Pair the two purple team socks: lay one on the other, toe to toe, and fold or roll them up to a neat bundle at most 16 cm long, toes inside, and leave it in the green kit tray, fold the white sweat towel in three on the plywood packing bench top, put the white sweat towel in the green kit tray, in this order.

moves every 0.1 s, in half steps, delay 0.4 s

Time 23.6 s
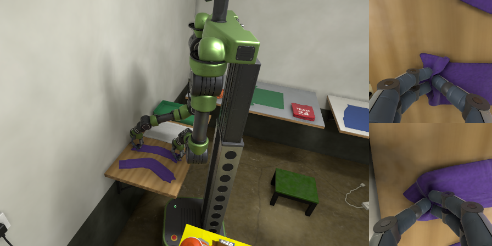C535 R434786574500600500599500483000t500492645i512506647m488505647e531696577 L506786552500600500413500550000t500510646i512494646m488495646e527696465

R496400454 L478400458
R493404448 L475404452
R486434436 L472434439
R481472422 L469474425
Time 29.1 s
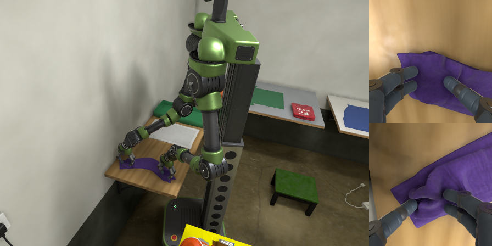C535 R423785533500600500599500483038t500472646i512527647m488527646e510694568 L490785512500600500413500550038t500528646i512473647m488474647e544689438

R502462502 L502504500
R502470500 L502504500m500499500
R502480500
R502488500
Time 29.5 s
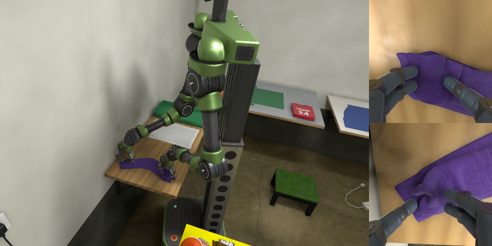C535 R423781533500600500599500483038t500472646i512527647m488527646e512694568 L490786512500600500413500550037t500528645i512473647m488474647e544690438

Lt500501500i500499500
hold
Lm500498501
hold
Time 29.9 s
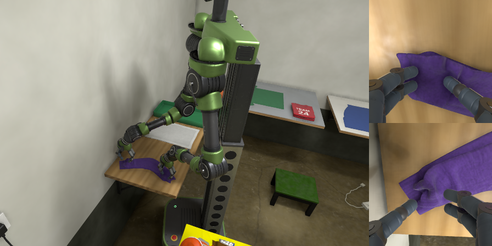C535 R423776533500600500599500483038t500472646i512527647m488527646e513694569 L490786512500600500413500550037t500528645i512474647m488474646e544690438

hold
Li500498500
hold
R500498502 Lt500499500i500500501m500500501
R506494509 Lt500496500i500504500m500504500
R513486520500502500500 Lm500505500
R527474537500504500500 Lt500495500i500505500m500505500
R536462551500506500500 Lt500495500i500504500m500505500
R549456565500506500500 Li500504500m500505500
R557452571500506500500 Lt500495500i500504500m500505500
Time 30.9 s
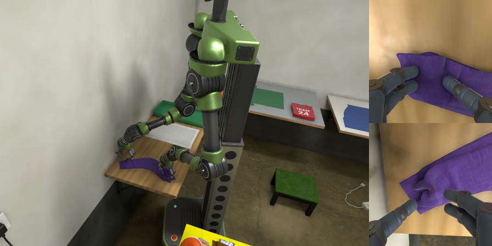C535 R424775534500600500599500483038t500472646i512527647m488527646e514694570 L490786512500600500413500550034t500526645i512475646m488475647e544690438

R568456573500506500500 Lt500495500i500504500m500505500
R575462569500508500500 Lt500495500i500504500m500504500
R586474563500508500500 Lt500495500i500504500m500504500
R592484555500508500500 Lt500495500i500504500m500504500
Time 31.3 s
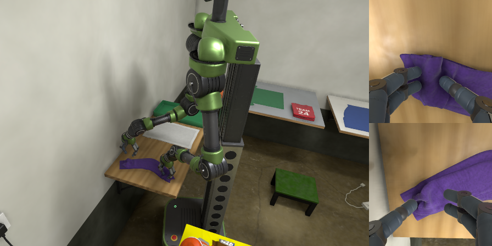C535 R430769542500600500598500480038t500472646i512527647m488527646e522695574 L490786512500600500413500550024t500521645i512479646m488481646e544690438

R597490550502508500500 Lt500495500i500504500m500504500
R599494548502508500500 Lt500495500i500504500m500504500
R600496545502508500500 Lt500495500i500504500m500504500
R600496545500508500500 Lt500495500i500504500m500504500
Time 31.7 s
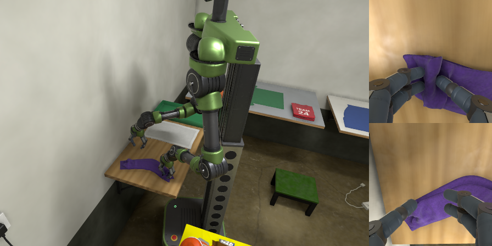C535 R443763554500600500597500476038t500472646i512527647m488527646e537695581 L490786512500600500413500550014t500516645i512484646m488485646e544690438

R598496544500508500500 Lt500494500i500504500m500504500
R593496541500508500500 Lt500494499i500505500m500505500
R578498536500506500500 Lt500499499i500505500m500505500
R559498528500506500500 Li500506500m500506500
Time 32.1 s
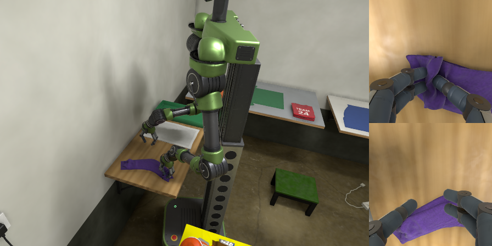C535 R459762562500600500596500471038t500472646i512527647m488527646e553691587 L490786513500600500413500550006t500511646i512488646m488489646e544690438

R536500516 Li500507499m500502499
R518500508 Li500507499
Li500508499
Lt500495498i500504498m500504499
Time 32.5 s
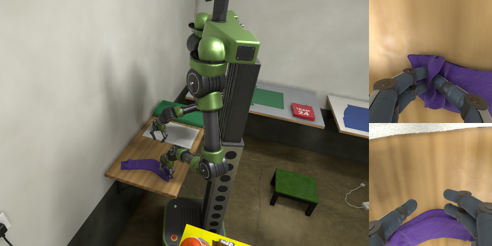C535 R474762569499600500595501467038t500472646i512527647m488527646e568685593 L491786513500600500413500550004t500511646i512490647m488491648e544690438

Lt500492497i500506497m500507498
Lt500489495i500508496m500509497
hold
hold
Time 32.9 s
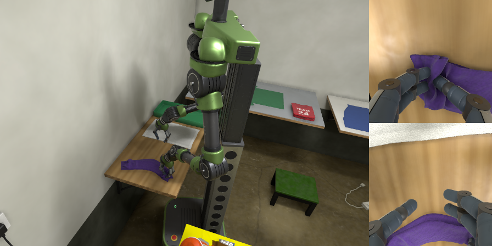C535 R478762571499600500594501466038t500472646i512527647m488527646e572682594 L491786512500600500413500550003t500512646i512493648m488491647e544690438

hold
hold
R498500500
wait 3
L495492505500498500500
L490478510
L482458520500494500500
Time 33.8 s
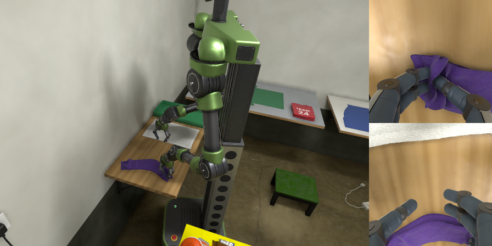C535 R478762571500600500594500466038t500472646i512527647m488527646e572683594 L491786512500600500413500550002t500512646i512493647m488493647e544690438

R500500500 L474444528500490500500
L462436539500486500500
L451438548500484500500
L438446555500480500500
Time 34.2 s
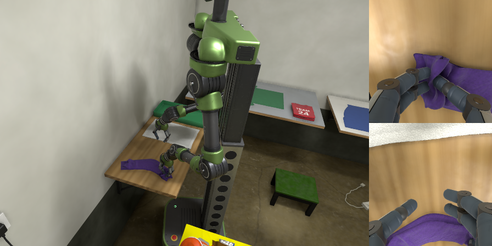C535 R477762571500600500594500466038t500472646i512527647m488527646e572683594 L490784513500600500413500549002t500511646i512493647m488493647e544690438

L427456559500476500500
L419470559500474500500
L412482557500472500500
L410498547498472502500
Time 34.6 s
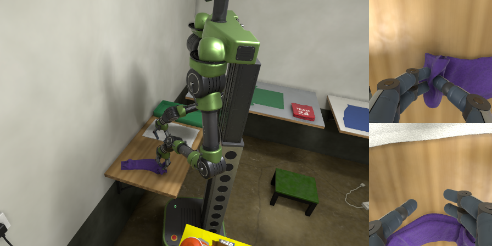C535 R477762571500600500594500466038t500472646i512527647m488527646e572683594 L483774520500600500409500542002t500511646i512493647m488493647e542691442

L411512541498474502500
L420528528500476502500
L431538522500480500500
L445546512500484500500
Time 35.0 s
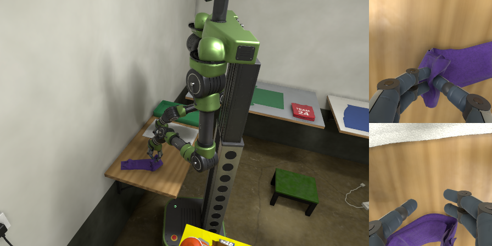C535 R477762571500600500594500466038t500472646i512527647m488527646e572683594 L469769530501600501404501528002t500511646i512493647m488493647e536694454

L457548510500488500500
L470544505500492502500
L478538503500494502500
L490524500
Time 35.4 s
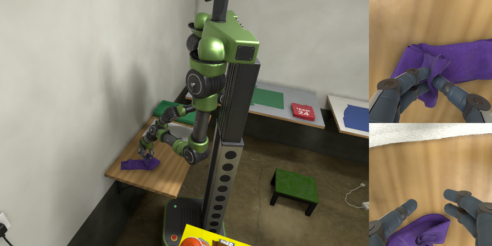C535 R477762571500600500594500466038t500472646i512527647m488527646e572683594 L455774535500600500401500514002t500511646i512493647m488493647e527696467

hold
hold
L502500498
hold
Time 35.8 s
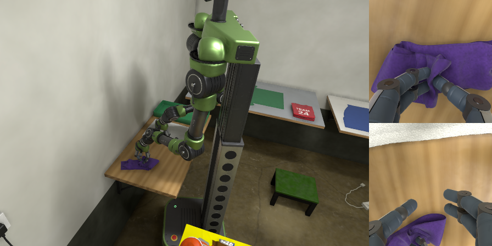C535 R477762571500600500594500466038t500472646i512527647m488527646e572683594 L450781536500600500400500509002t500511646i512493647m488493647e521695473

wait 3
L502500498
hold
hold
Lm500508497
hold
hold
Lt500494497i500503497m500503498
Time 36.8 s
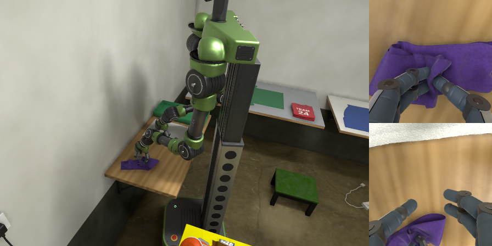C535 R477762571500600500594500466038t500472646i512527647m488527646e572683594 L450782536500600500400500509002t500511646i512493647m488493647e521695474

Lt500506499i500491499m500491499
Lt500516500i500482500m500481500
Lt500518500i500480500m500480500
Li500486500
Lt500505500i500494500
hold
Lm500499500
hold
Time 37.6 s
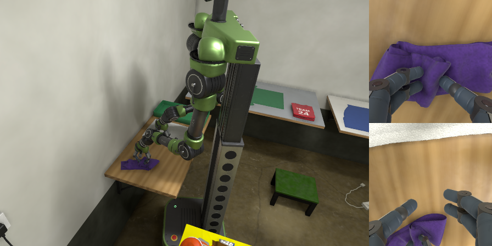C535 R477762571500600500594500466038t500472646i512527647m488527646e572683594 L450782536500600500400500509029t500524645i512478647m488479647e521695474

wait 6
R501500496t500499500i500501500m500501500 L498484498
R502500491500502500500 L497468497
R500500480500504500500 L498444482500498500500
R499502467502506502500 L506434462500496500500
R493504448503506503500 L520438432500492500500
